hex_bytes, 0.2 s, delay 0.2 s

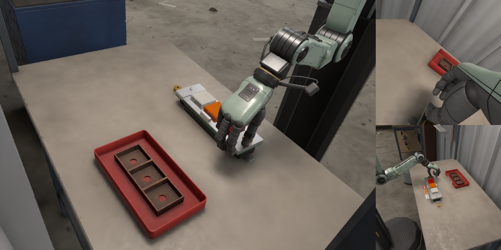R 180 530 557, 0 100 0, -79 0 -62, 30, tips 27 33 148, 31 83 150, 8 83 149, -13 48 79. Base. Camera 597, 7 65 75, 99 -10 0

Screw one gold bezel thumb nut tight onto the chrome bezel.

7C2725807800800800B4B8107CB8078008008008008008008008008008028007FD
